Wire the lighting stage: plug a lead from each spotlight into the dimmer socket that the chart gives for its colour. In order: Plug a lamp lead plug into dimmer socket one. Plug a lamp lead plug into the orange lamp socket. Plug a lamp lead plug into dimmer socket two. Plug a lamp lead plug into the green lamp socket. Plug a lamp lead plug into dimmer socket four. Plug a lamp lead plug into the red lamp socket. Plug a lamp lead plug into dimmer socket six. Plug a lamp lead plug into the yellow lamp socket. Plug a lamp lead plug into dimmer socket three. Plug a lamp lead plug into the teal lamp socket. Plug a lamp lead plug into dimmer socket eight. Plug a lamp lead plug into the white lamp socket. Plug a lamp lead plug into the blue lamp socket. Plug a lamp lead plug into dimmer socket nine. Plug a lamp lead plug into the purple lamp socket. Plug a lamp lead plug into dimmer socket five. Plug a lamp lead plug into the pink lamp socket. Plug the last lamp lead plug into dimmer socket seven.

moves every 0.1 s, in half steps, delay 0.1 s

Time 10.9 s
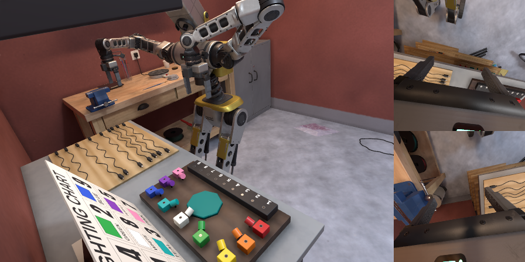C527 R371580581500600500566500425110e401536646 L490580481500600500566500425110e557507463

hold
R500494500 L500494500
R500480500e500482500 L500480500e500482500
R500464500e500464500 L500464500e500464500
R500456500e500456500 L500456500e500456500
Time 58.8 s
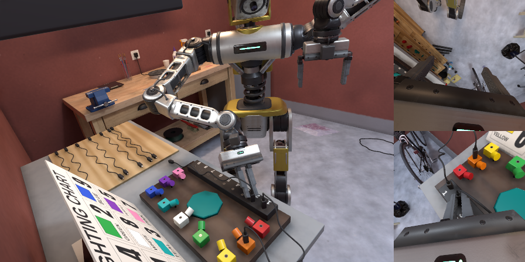C527 R519616366513570429402500482010e454566447 L588568428500600500597500476110e654495451

hold
hold
hold
R500498502502500500511
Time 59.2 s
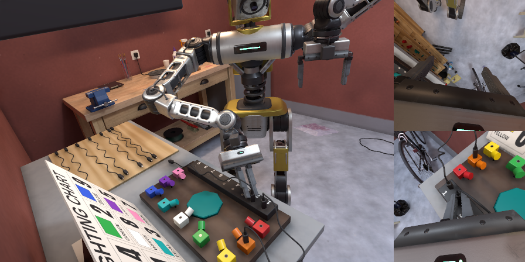C527 R519616366513570430402500482010e454566447 L588568427500600500597500476110e654495451

hold
hold
hold
R500498500
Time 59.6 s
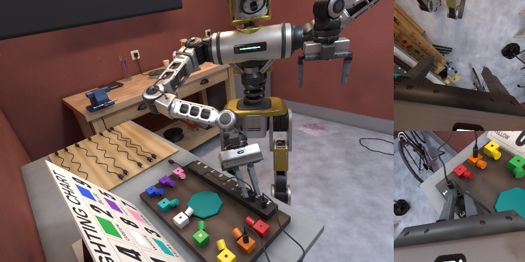C527 R519615367513571431402501482021e454566447 L588568428500600500597500476110e654495451

R498494504
R497486510
R495468518
R494448527502498502500
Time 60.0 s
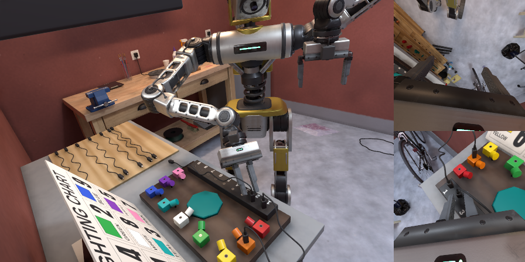C527 R518613368513571431402501482021e453565448 L588568428500600500597500476110e654495451

R487430535509496507500
R477420542515494511500e472432500
R462424549523492514500e465428509
R447438559530488518500
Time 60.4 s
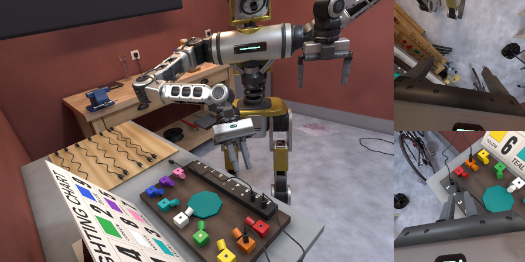C527 R515597377511577437402497479021e448556448 L588568428500600500597500476110e654495451

R435462567532486520500
R426484574532486520506
R420500579534486517500
R418510581534486517500
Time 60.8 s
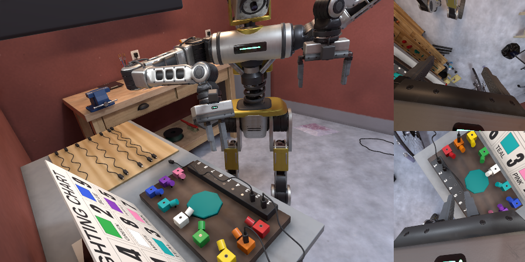C527 R498590394504591459407489466027e436544457 L588568428500600500597500476110e654495451

R418512581533484515500
R418514581535484515500
R418512581535484513500
R418514583535484513500
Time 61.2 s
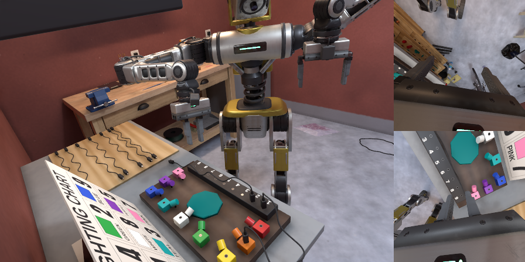C527 R483593409498598480412489454027e430543466 L588568428500600500597500476110e654495451

R418520581535484513500e474492550
R422530577535484511500
R429540570533486509500
R437546563529488508500
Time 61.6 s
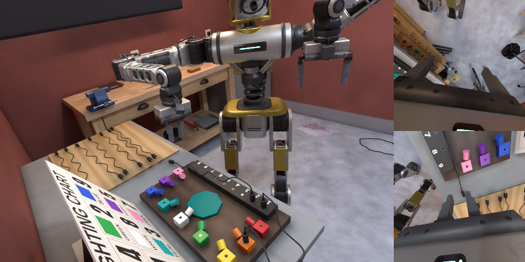C527 R464599428490599507420496441027e423542480 L588568428500600500597500476110e654495451

R454538548520492504500
R472524530510496503500
R487510513504498502500
R496504504
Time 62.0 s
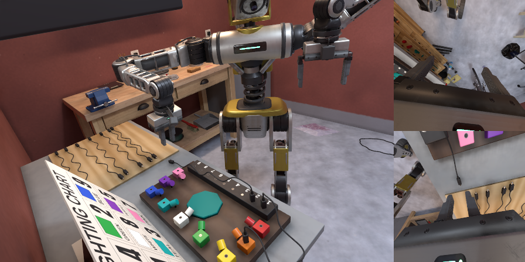C527 R457604436487598516422500437027e422544484 L588568428500600500597500476110e654495451

hold
hold
R498510500507500507500
R496524502515498515500
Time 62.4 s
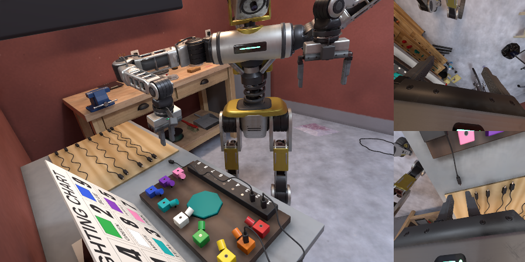C527 R457605436487598517422500437027e422544485 L588568428500600500597500476110e653495451

R496538504526496522500
R495546506532494527500
R494540504528494524500e531510437
R496526502517498517500e524494454
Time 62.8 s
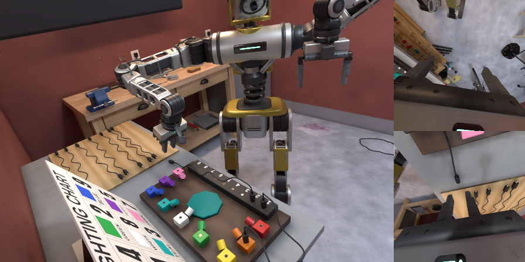C527 R456614437468587537425501434027e428548470 L588568427500600500597500476110e653495451

R498512502507500507500e512490477
Re504494494
R500500500
hold
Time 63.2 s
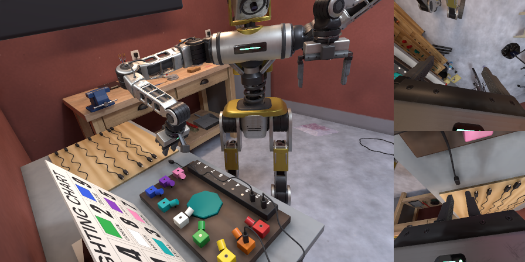C527 R455616437465585540425500434027e430546467 L588568428500600500597500476110e653495451

R500502500
R500510500502500502500
R500522502502500504500
R500534502502500504500
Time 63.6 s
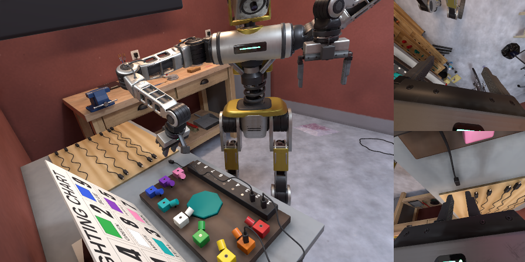C527 R455618437464584541425500434027e430548466 L588568428500600500597500476110e653495451

R498542500502502502500
R498538500
R500528500
R500516500
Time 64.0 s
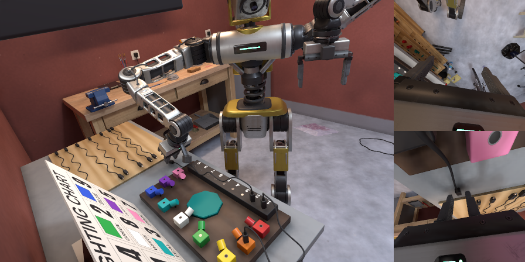C527 R455625438464583542424500435027e432551465 L588568428500600500597500476110e654495451

R500508500
hold
hold
R500500500500500500472
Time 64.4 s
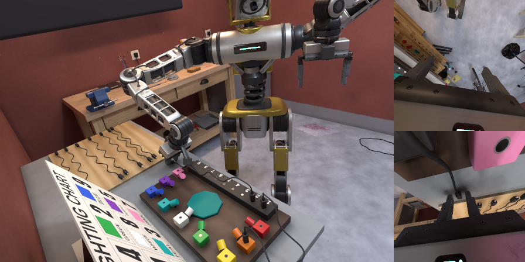C527 R455627437464583542424500435027e432552464 L588568428500600500597500476110e654495451

hold
hold
hold
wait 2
R500484498
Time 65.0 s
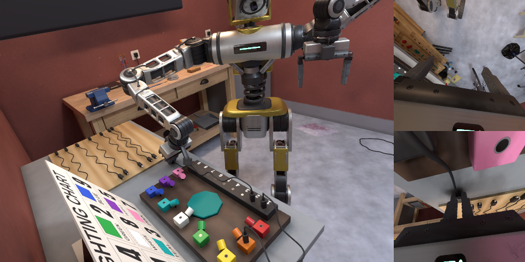C527 R455627438464583542424500435010e432552464 L588568428500600500597500476110e654495451

R502464496498500500500
R507438485492502499500
R512418475484504495500
R517406461473506492500
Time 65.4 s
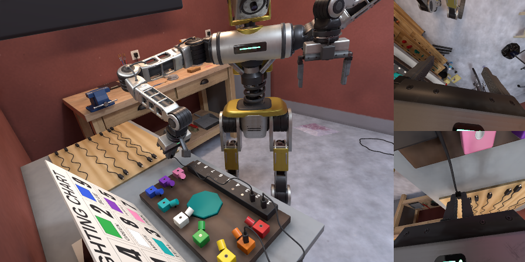C527 R456617435465586538424497435010e431549466 L588568428500600500597500476110e653495451

R522404448467510491500
R527406438463512489500
R530412429461512487500
R534420421461512485500
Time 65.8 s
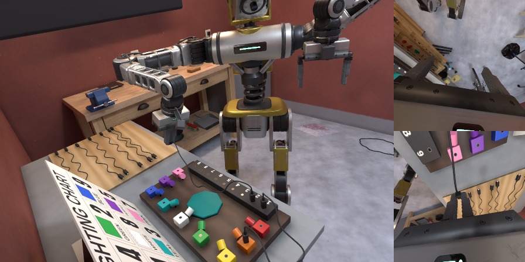C527 R461596423474595517419487443010e429540468 L588568428500600500597500476110e653495451

R537428415461510485500
R539434411461510485500
R539436409463512483500e516478479
R540448404462512481500e518482476
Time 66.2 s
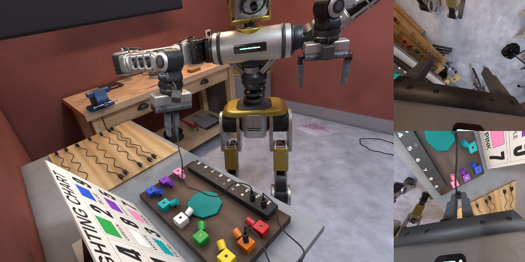C527 R470579402487598487412482457010e432533464 L588568428500600500597500476110e653495451

R542464400460512481500
R544484396462512479500
R546502394462510479500
R545514392462510479500
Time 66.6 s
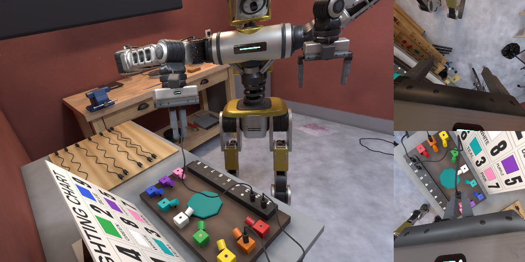C527 R478574382497593464406485468010e435533459 L588568428500600500597500476110e653495451

R544524396462510477500
R537544411464510477500
R530562427466510477500
R524576446472506480500
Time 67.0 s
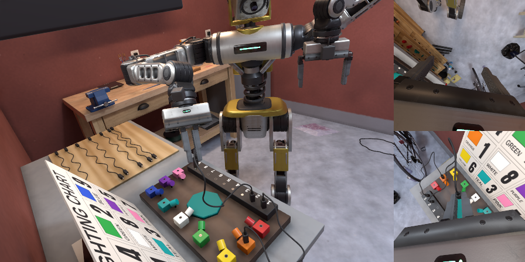C527 R487581361508580440402494479010e440541453 L588568428500600500597500476110e653495451

R519582460481504487500
R514576471489502493500
R510564477
R507548485
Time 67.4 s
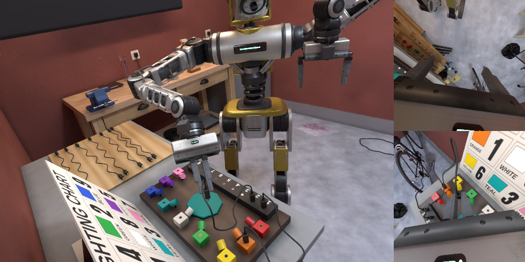C527 R491598352513571431402500482010e445554451 L588568428500600500597500476110e654495451

R503530492
R502514496
hold
hold
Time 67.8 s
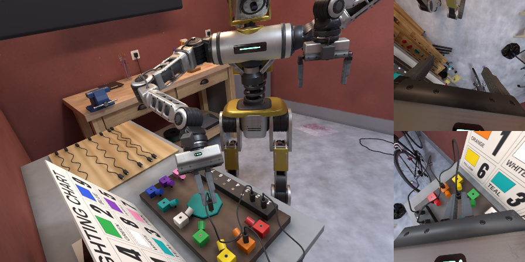C527 R492602351513571431402500482010e446556450 L588568428500600500597500476110e654495451

hold
hold
R489504493
R477508484e504492494
R468514477e505496494
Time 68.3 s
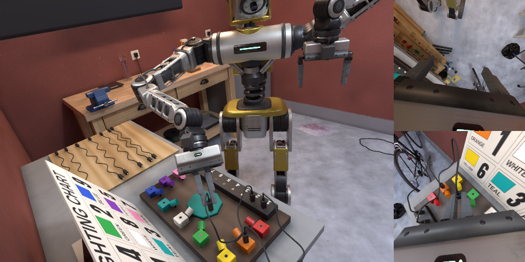C527 R491602350513571431402500482010e446556450 L588568428500600500597500476110e654495451

R464520475502502500500
R472532482
R485536489
R494536495
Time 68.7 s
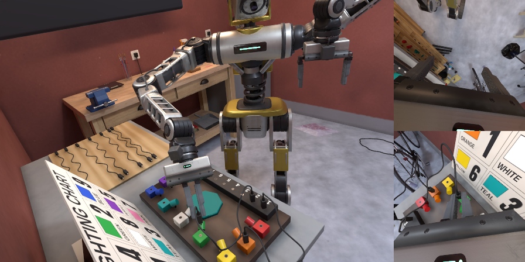C527 R484607345513572431402501482010e448557448 L588568428500600500597500476110e654495451

R498528498
R500522500
R498520500
R500522500
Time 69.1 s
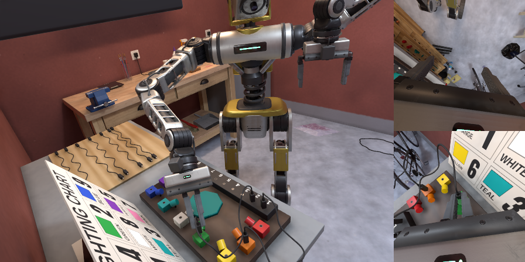C527 R483614345512572431402500483010e450560448 L588568428500600500597500476110e653495451

R500526500500500502500
R500528500
R500530500
R500530498
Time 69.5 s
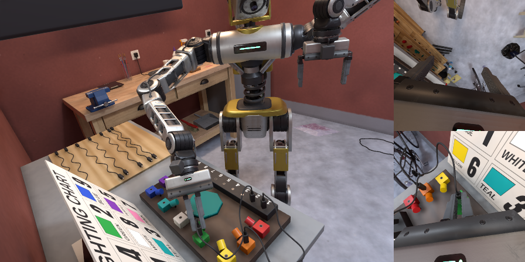C527 R483615345512570430402500483010e450562448 L588568428500600500597500476110e653495451

hold
hold
hold
R500510500
R500500500
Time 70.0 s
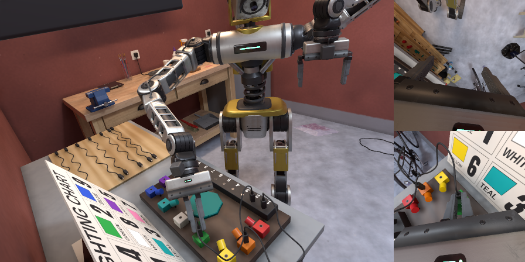C527 R483616345512570430402500483010e451562448 L588568428500600500597500476110e653495451

R500498500
hold
hold
hold
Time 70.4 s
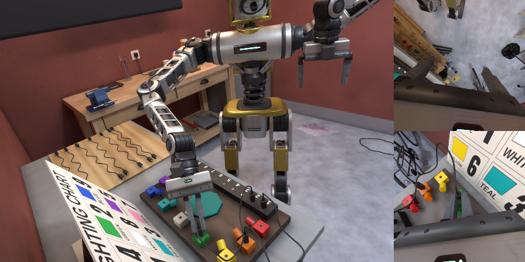C527 R483616345512572431402500483010e450561448 L588568428500600500597500476110e654495451

hold
hold
R500496500
hold
hold
R500496500500500500511
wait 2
R498502502
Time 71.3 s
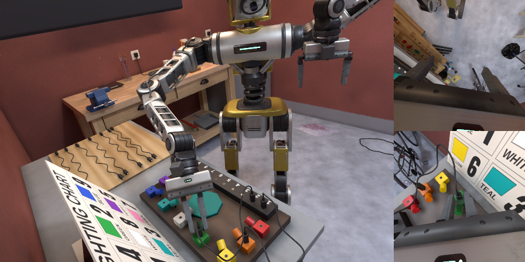C527 R483615344512572431402500483021e451561448 L588568428500600500597500476110e654495451

R498498504
R499492508
R497478514
R496458522
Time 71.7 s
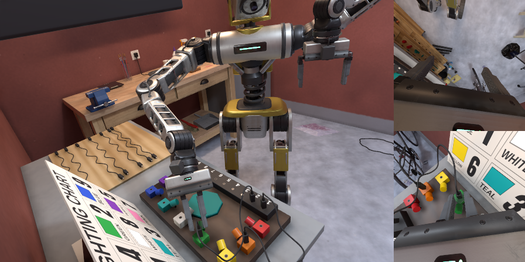C527 R483614346512572431402500483021e448560449 L588568428500600500597500476110e654495451

R493436533502504494500
R489420541505512486500
R484418547510522473500e455462536
R477428558517534461500
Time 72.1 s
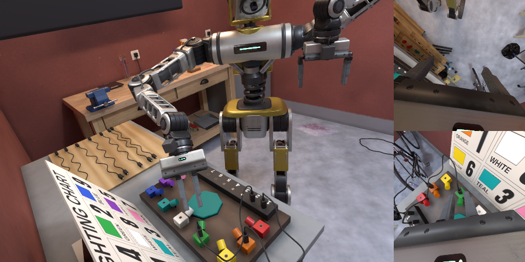C527 R481599353513572432401507489021e439553456 L588568428500600500597500476110e654495451

R468450573522542452500
R459476588524546450500
R454498598526550450500
R452508602528550450500
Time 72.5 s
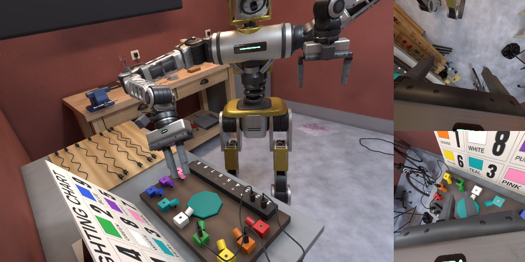C527 R475590368518576437409536518021e431551466 L588568428500600500597500476110e654495451

R452512604528550450500
R452512604528552452500
R452514604530552453500
R452516604532552455500
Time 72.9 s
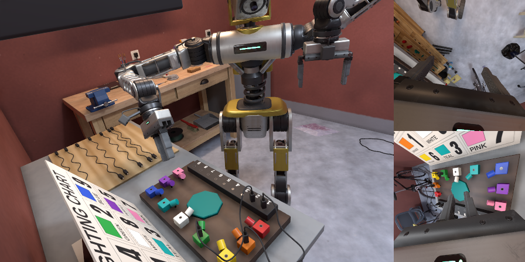C527 R464592390524580444441557557021e422550487 L588568428500600500597500476110e654495451

R452520604532554455500
R452528602533554457500
R454536598535554459500
R456544596535554461500
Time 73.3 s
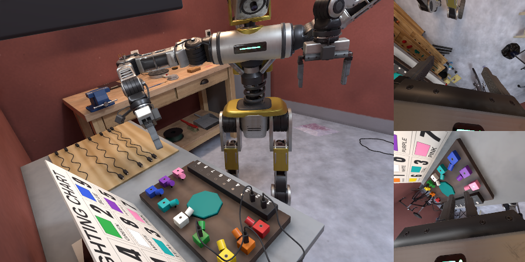C527 R453597415531583453495550586021e419544513 L588568428500600500597500476110e654495451

R456548596535554461500
R456548596537554463500
R455548592535550467500
R459546588532544473500e514482545
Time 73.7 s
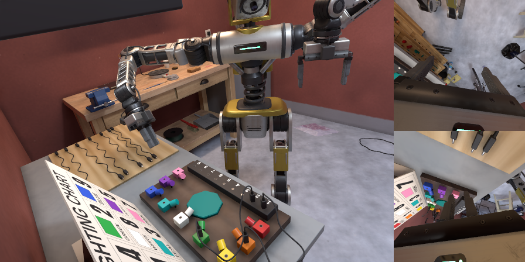C527 R445606434537584461538525589021e421538524 L588568428500600500597500476110e654495451

R466538573524534480500
R476524550515520489500
R486514529508508495500
R495506510504502498500
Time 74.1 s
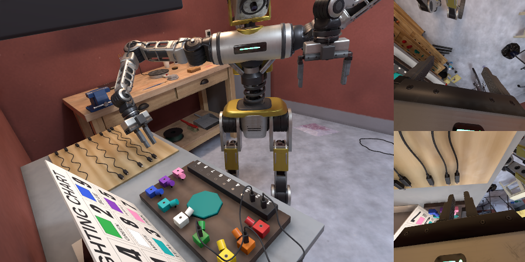C527 R437613449541585466562502578021e424535532 L588568428500600500597500476110e654495451

hold
hold
hold
hold
hold
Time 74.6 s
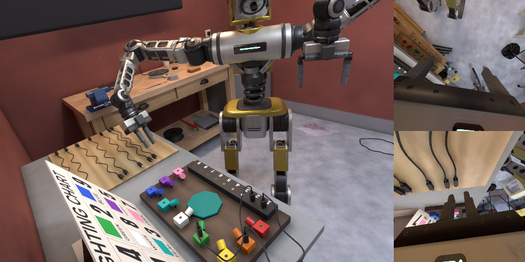C527 R437614451541585467563500578021e424535532 L588568428500600500597500476110e654495451

R500502500
hold
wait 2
R500508502494508495500
R496518504487516489500
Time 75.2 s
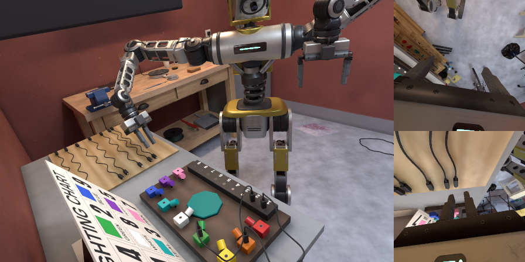C527 R437615451541584466563500577021e424534533 L588568428500600500597500476110e654495451

R493526511481524484500
R491532513478526480500
R491534509485520485500
R494530504491510493500
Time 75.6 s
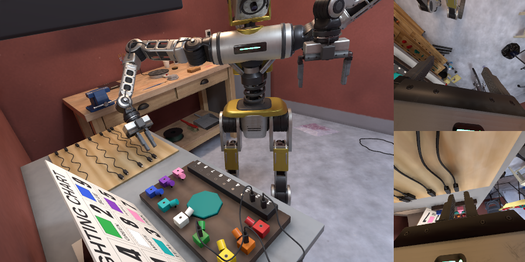C527 R436620453544574450575501567021e425535535 L588568428500600500597500476110e654495451

R498522502498504496500
R500516500
R494510495500500500500
R487502489
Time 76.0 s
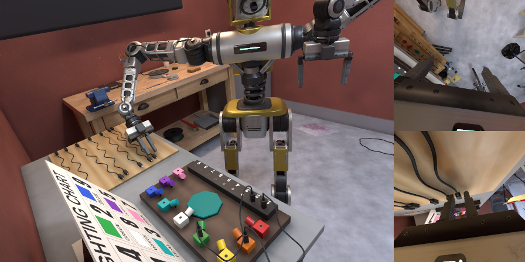C527 R435625453544571445578500563021e425537534 L588568428500600500597500476110e654495451

hold
R498500498
R506500505
R513500509
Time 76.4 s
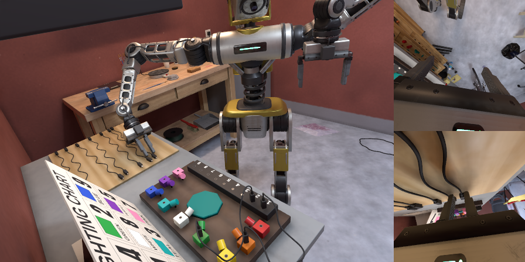C527 R433625452544571445578500563021e424537533 L588568428500600500597500476110e654495451

R514502501
R513502489
R515502483
R513502485
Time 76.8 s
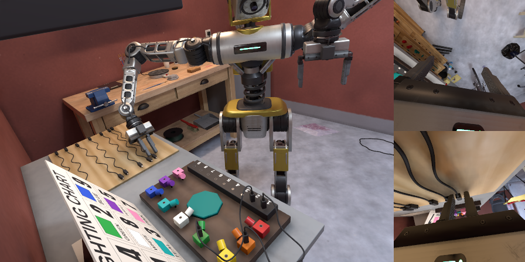C527 R436626451544571445578500563021e424537532 L588568428500600500597500476110e654495451

R507500489
R504500496500500500478
hold
hold
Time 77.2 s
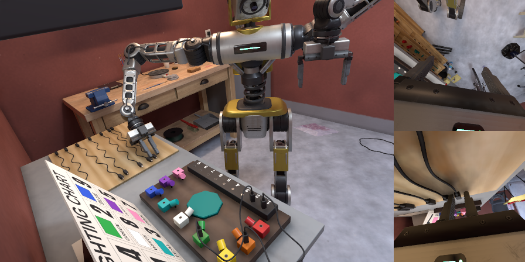C527 R438626449544571445578500563011e424538531 L588568428500600500597500476110e654495451

hold
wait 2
R500484498498498502500
R502466496496494506500
R511446491489484515500
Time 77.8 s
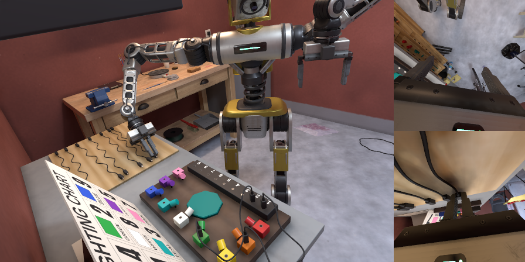C527 R438624449544571445577502564010e424536533 L588568428500600500597500476110e653495451

R519430482478470526500e515488533
R530426472469458539500e512490525
R537432463464448549500e505490510
R545442456464444553500e498498496
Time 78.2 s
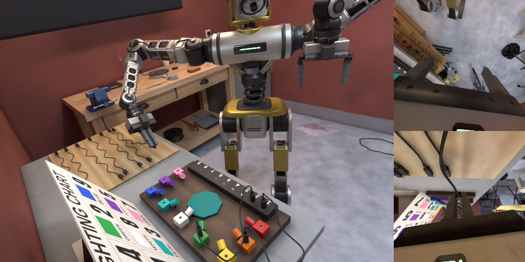C527 R443609444541571443555531578010e427534538 L588568428500600500597500476110e653495451

R548452452464444553500
R556470447464444553500
R560486445464442553500
R563496441464442555500
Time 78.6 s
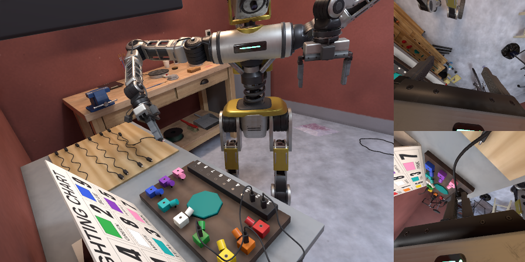C527 R452601435537572441507561579010e425535534 L588568428500600500597500476110e653494451

R563500439466444555500
R565500439466444557500
R563500439466444557500
R563500439468444557500
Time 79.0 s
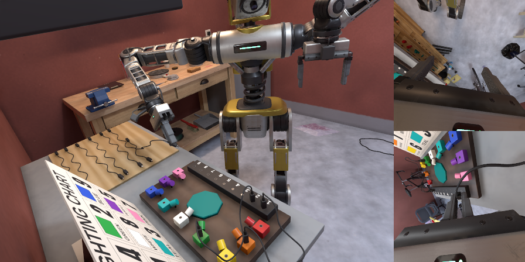C527 R466600422533571439449568552010e420541519 L588568428500600500597500476110e653494451

R563500439471444559500
R563500439471444561500
R563500439471446559500
R565500439474448556500
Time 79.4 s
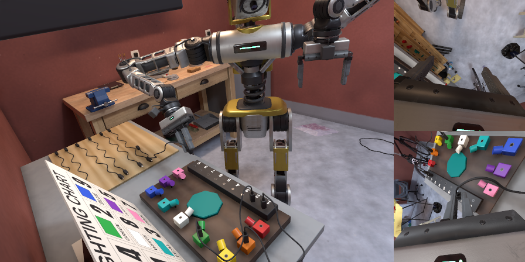C527 R480600408529571436410543507010e420550499 L588568428500600500597500476110e653494451

R565502439478452552500e530516397
R557508441483464537500
R548514448490478523500
R531516465495490510500
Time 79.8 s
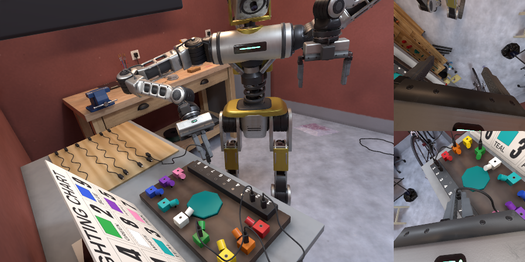C527 R495602393525570434405503468010e428556474 L588568427500600500597500476110e653495451

R514514481
R503510492
R502504498
hold
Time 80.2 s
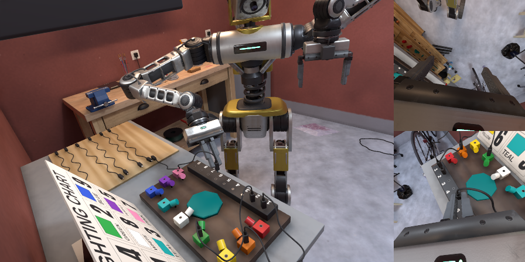C527 R498604389525570433406500465010e429558471 L588568428500600500597500476110e653495451

hold
R509502491502500500500
R520504478
R530508470502500502500
